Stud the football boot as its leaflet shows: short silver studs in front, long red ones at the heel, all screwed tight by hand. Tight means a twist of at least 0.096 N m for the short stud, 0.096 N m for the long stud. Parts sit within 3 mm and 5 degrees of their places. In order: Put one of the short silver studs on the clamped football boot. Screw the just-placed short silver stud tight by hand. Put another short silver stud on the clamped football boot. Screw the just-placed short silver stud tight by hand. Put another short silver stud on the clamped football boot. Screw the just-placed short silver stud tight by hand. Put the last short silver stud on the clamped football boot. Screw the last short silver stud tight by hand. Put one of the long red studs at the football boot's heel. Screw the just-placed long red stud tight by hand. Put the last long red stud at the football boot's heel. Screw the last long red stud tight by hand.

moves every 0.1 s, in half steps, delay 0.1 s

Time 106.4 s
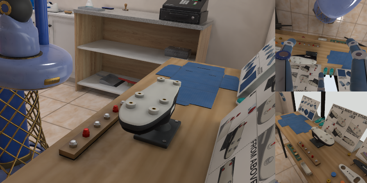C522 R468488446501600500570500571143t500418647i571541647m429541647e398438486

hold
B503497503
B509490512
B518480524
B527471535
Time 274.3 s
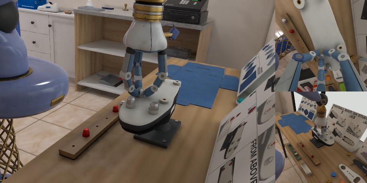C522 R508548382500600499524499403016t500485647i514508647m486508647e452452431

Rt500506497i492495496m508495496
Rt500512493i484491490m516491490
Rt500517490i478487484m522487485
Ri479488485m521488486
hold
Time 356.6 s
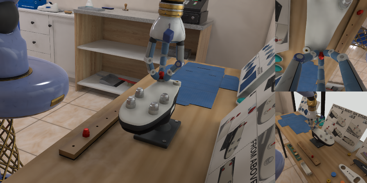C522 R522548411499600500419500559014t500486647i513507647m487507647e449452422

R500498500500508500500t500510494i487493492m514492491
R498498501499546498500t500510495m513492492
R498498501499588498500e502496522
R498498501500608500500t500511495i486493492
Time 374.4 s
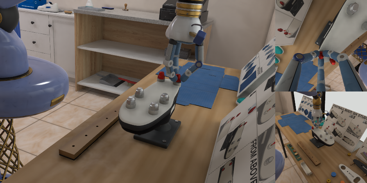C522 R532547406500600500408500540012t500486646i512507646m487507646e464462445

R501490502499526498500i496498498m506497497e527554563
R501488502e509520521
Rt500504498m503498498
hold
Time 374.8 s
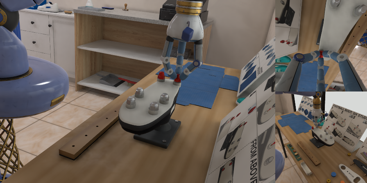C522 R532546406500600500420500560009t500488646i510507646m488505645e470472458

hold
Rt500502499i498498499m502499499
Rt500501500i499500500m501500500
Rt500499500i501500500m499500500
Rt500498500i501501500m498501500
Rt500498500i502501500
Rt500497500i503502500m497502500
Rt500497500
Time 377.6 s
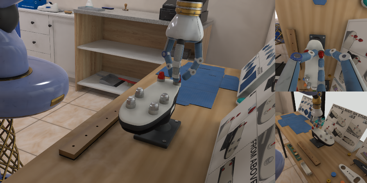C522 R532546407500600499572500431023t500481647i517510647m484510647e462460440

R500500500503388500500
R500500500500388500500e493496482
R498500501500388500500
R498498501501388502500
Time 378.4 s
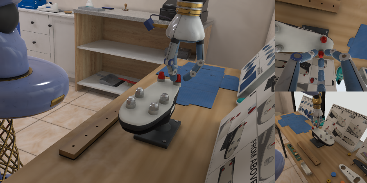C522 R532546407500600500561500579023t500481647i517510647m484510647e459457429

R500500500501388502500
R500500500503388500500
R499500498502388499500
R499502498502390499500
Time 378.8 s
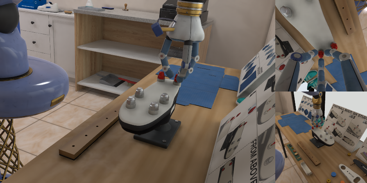C522 R532546407500600500483500598023t500481647i517510647m484510647e458457425

R498508501500388500500
R500510500500406500500
R500506500500448500500
hold
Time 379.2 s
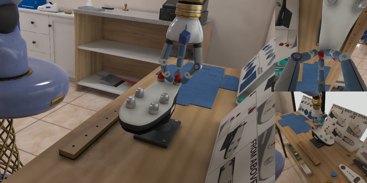C522 R532548407500600500421500562023t500481647i517510647m484510647e457457420

hold
Rt500502500i498499500m502499500
Rt500506500i495497500m505497500
hold
Rt500506500i495497500m505497500
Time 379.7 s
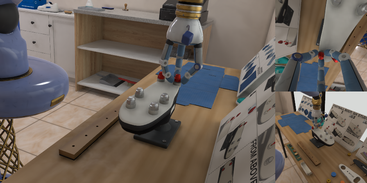C522 R532548407500600500420500560018t500483647i515509647m485509647e457457420

Rt500500499i499499499
Rt500504498i495497497m505497497
Rt500508496i491494495m509495495
Rt500511495i488493493m511493493
R500500500500502500500
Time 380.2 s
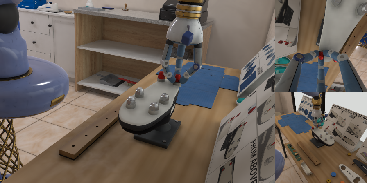C522 R532548407500600500420500560012t500486647i513507647m489507647e457457420

R500500500500536500500
R500500500500582500500e505498522
R500500500500606500500
R500500500498612501500
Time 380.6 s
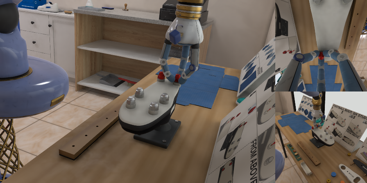C522 R532548407500600500450500586012t500486647i512507646m489507647e457457422

R498500501498612501500
R498500501497612500500
R498498501499612498500
R500498500500612500500
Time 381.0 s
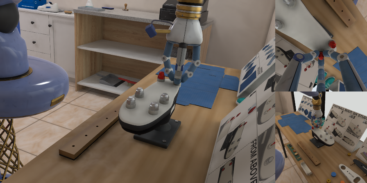C522 R532548407500600499531500595012t500486647i512507646m488507647e459457427

R500500500500610500500e508506527
R498500501498610501500
R498498501498612501500
R500498500500612500500
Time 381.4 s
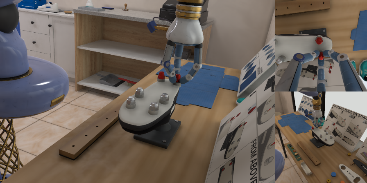C522 R532548406500600500591500542012t500486647i512507646m488507647e460458432

R498498501500612500500
R498500501500612500500
R501500502497612500500
R500498500497612500500e509510531
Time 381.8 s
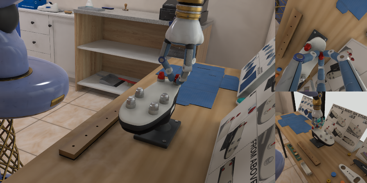C522 R532548406500600500592500460012t500486647i512507646m488507647e461459436

R500498500500612500500
R500500500500614500500
R500500500498612501500
R500498500497612500500
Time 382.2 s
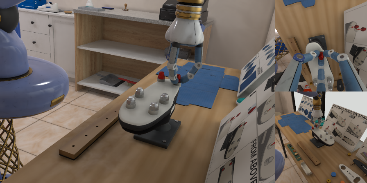C522 R532548406500600500531500405012t500486647i512507646m488507647e463461442

R500498500497612500500i490493495
R500500500500612500500e511516530
R500500500500612500500
R500498500498612501500
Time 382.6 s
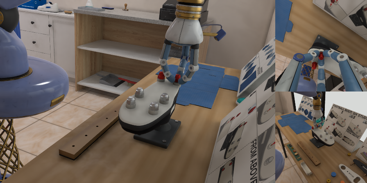C522 R532548407500600500451500413012t500486647i512507647m488507647e465464447

R500500500498612501500
R500500500497612500500
R500498500497612500500
R500500500500612500500e514526527
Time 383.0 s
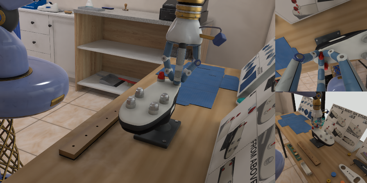C522 R532548407500600500402500479012t500486647i512507647m489507647e467468453

R499500498500612500500
R499500498498608501500
R499498498498574501500
R500498500500530500500
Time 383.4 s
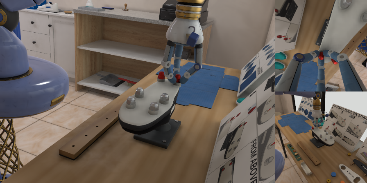C522 R532548406500600500416500555012t500486647i512507647m488507647e470473458

hold
R500500500500500500500
hold
Rt500508496i491495495m509493494
Rt500503499i496498498m504497498
Rt500499500i501500500m499500500
Rt500499500i501500500m499501500
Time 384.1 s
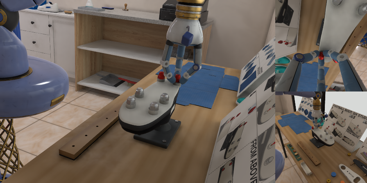C522 R532548407500600500420500560014t500485647i513508647m488507647e471474458

Rt500498500i501501500m499501500
Rt500498500i502501500m498501500
Rt500496500i504502500m496502500
Ri503502500
Ri502501500
R499498498m499500500
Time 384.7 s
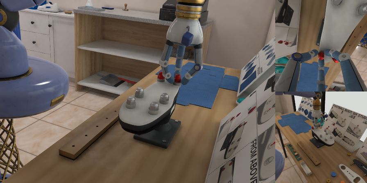C522 R532548407500600500420500560022t500481647i517510647m484510647e471474458

R499498498500498500500
R500494500500462500500
R501488502500418500500
R500488503500396500500
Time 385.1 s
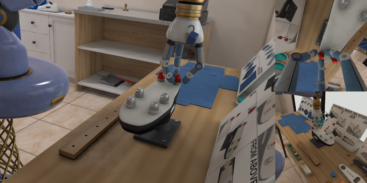C522 R532547407500600500410500543024t500480647i517510647m483510647e470473458

R500494500502390499500e489478480
R500500500503386500500
R499500498500386500500
R500498500500388500500
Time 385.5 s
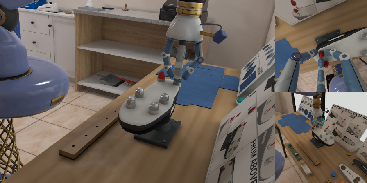C522 R532547407500600500407500462024t500480647i517510647m483510647e468468453

R498498501500388500500
R500500500502388499500
R499500498503388500500e491488476
R499500498501390502500
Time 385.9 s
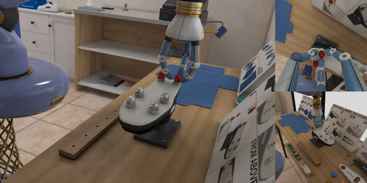C522 R532546407500600500466500406024t500480647i517510647m483510647e465463448

R500500500502388499500
R500498500502388499500
R500498500502388499500
R500500500501388502500
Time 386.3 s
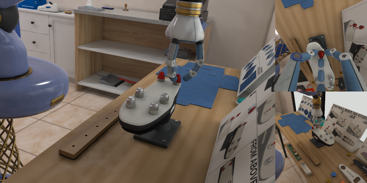C522 R532546407500600500547500412024t500480647i517510647m483510647e463461442

R500500500501388502500
R500500500502388499500e495494481
R500498500502388499500
R498498501500388500500
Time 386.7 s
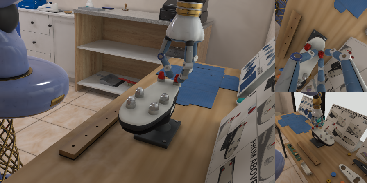C522 R532546407500600500597500476024t500480647i517510647m483510647e461459437

R499500498500390500500
R499500498501390502500
R500500500501388502500
R500500500503388500500
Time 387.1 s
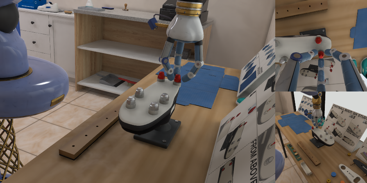C522 R532546407500600500583500556024t500480647i517510647m483510647e459457432

R500500500502388499500
R500500500502388499500e495498484
R500500500500388500500
R500498500500388500500
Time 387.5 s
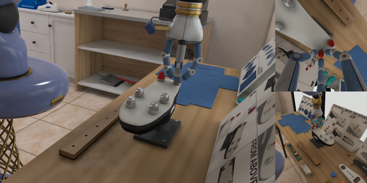C522 R532546407500600500514500599024t500480647i517510647m483510647e458457427

R500498500501388502500
R500504500503388500500
R500512500502392499500
R499510498500426500500
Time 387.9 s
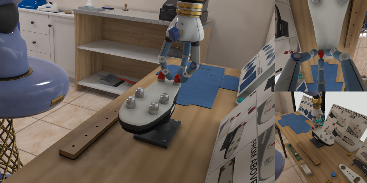C522 R532547407500600500436500577024t500480647i517510647m483510647e457457422

R500504500500470500500
hold
hold
Rt500503500i498499500m502499500
Rt500506500i495497500m505497500
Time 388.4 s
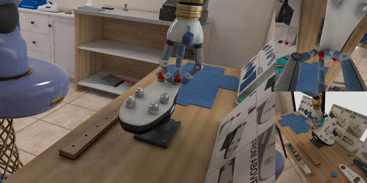C522 R532548407500600500420500560024t500480647i517510647m483510647e457457420

Rt500506500
Rt500506499i494497499m505497499
Rt500501499i498499499m505497499
Rt500503499i496498498m503498499
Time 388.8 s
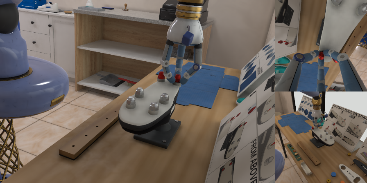C522 R532548407500600500420500560014t500486647i514508648m488507647e457457420

Rt500507497i492495496m507496496
Rt500509496i490494495m508495495
R498500501500502500500
R497500500500538500500t500507497
R497500500500582500500
R498500501500606500500t500508496m509495495e507498528
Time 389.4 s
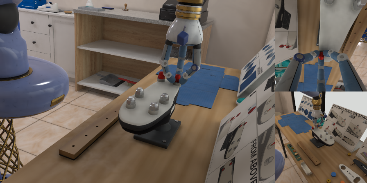C522 R532548407500600500433500574012t500486647i513507647m488506647e457457421

R500500500498612501500t500510495i490494494m510495494
R498500501498612501500i489493494m511494494
R498498501498612501500
R498498501500612500500
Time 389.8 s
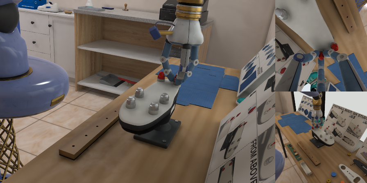C522 R532548406500600500510500600012t500486647i512507647m488507646e459457426

R498498501500612500500
R498498501498612501500
R498498501498612501500
R498498501497612500500e505506529
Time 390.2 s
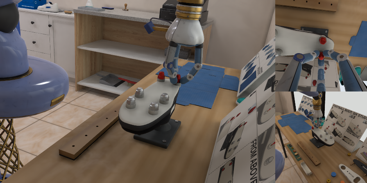C522 R532548406500600500581500559012t500486647i512507647m488507646e460458430

R498498501499612498500
R498498501500610500500
R500498500500612500500
R500498500498612501500
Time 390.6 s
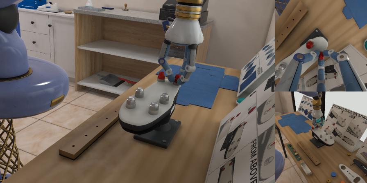C522 R532548406500600500598500480012t500487647i512507647m488507646e461459436

R500498500498612501500e511510530
R500498500500612500500
R500500500499612498500
R500498500497612500500
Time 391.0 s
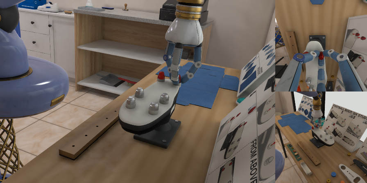C522 R532548406500600500550500414012t500487647i512507647m488507646e463461441

R500498500498612501500
R500500500500612500500
R500500500500612500500e511518530
R500498500498612501500
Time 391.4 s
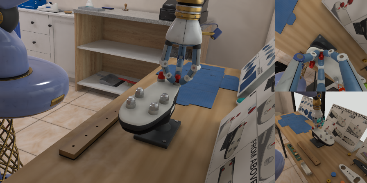C522 R532548407500600501470501405012t500487647i513507647m488507646e465463446

R500498500498612501500
R499498498497612500500
R499500498498614501500
R499498498498612501500
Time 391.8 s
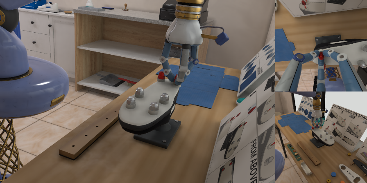C522 R532548407500600500409500459012t500486647i513507647m488507646e467467452

R499498498498612501500e514526527
R499500498500612500500
R499498498500608500500
R499498498498574501500
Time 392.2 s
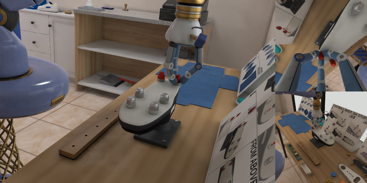C522 R532548407500600500408500540012t500486647i512507647m488507646e470472457

R499498498498530501500
R499498498t500509496i490495495m509494495
Rt500508497i491495496m508494496
Rt500507497i492496496m507495496
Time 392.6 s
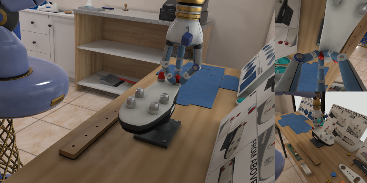C522 R532548406500600500420500560012t500486647i512507647m488507647e471474459

Rt500503498i497498498m503498498
Rt500500499i501500500m500501500
Rt500499500m500501500
Rt500498500i502500500m499501500
Rt500498500i502501500m499501500
Rt500496500i504502500m497502500
R500500500m497502499
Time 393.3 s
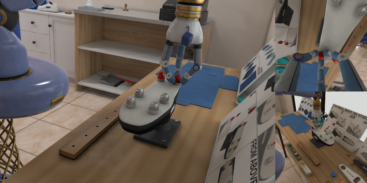C522 R532548406500600500420500560017t500484647i514508647m485508647e471474459

hold
Rm499501500
R500500500500498500500i500500499
R500494500500462500500
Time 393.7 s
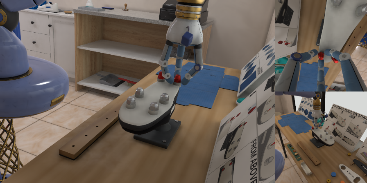C522 R532548406500600500420500560024t500480647i517510647m483510646e471474458

R501488502502418499500
R500488503502394499500e486476483
R498494501500388500500
R500498500500388500500
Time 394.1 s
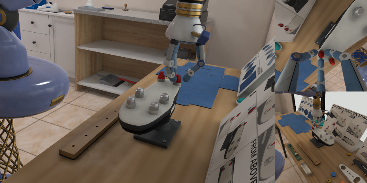C522 R532547407500600500401500514024t500480647i517509646m483510647e469470456

R499498498502390499500
R499500498502388499500
R500500500500388500500
R500500500500388500500e492486481
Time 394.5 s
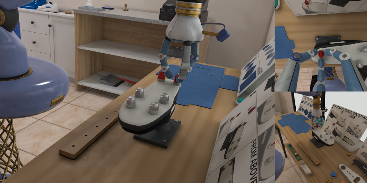C522 R532547406500600500423500436024t500480647i517509646m483510647e466465450

R500498500500388500500
R500500500501388502500
R499498498503388500500
R499500498503388500500
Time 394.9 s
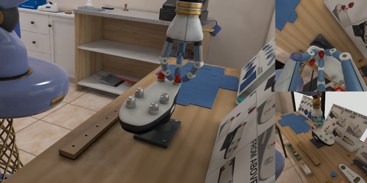C522 R532547407500600499497499400024t500480647i517509646m483510647e464462446

R500498500502390499500
R500500500502388499500
R500500500500388500500e493494482
R500500500500388500500
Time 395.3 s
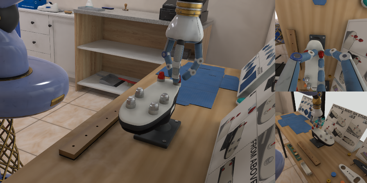C522 R532547407500600500572500431024t500480647i517509646m483510647e462459439

R501498502503388500500
R499498498503388500500
R499500498500390500500
R498500501500388500500
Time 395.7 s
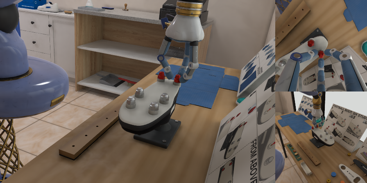C522 R532546406500600500600500507024t500480647i517509646m483510647e460458435

R500500500500388500500
R500500500501388502500e496498483
R500500500501388502500
R500500500503388500500
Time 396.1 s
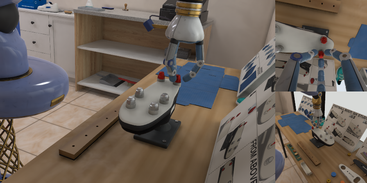C522 R532547407500600500561500579024t500480647i517509646m483510647e459457430

R500498500502390499500
R500498500502390499500
R500500500500388500500
R499506498500388500500e497500484
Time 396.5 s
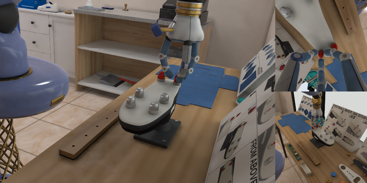C522 R532546407500600500483500598024t500480647i517509646m483510647e458457425

R497512500503392500500
R500510500503426500500
R502504499500470500500
hold
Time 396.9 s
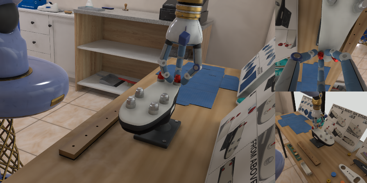C522 R532548407500600500422499562024t500480647i517509646m483510647e457457421

hold
Rt500503500i499500501m502499500
Rt500506500i496498501m505497500
Rt500506499i496498500
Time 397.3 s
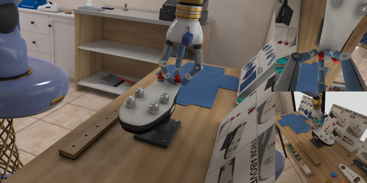C522 R532548406500600500420500560023t500481647i517509646m483510647e457457421

Rt500506499i495497499m505497499
Rt500501499i495497499m505497499
Rt500501499i499500499m501499499
Rt500506497i493496496m507496496
Rt500513494i487493492m514492491
